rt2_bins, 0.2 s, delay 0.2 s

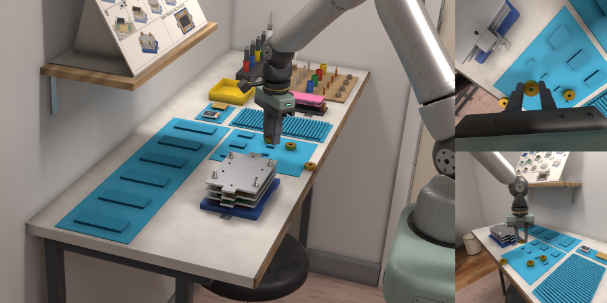R 489 -277 68, 0 0 -100, 75 -66 0, 27. Camera 67 1387 839, 28 -86 -43, -94 -33 5

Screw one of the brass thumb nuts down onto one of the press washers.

0 136 162 137 128 128 211 206
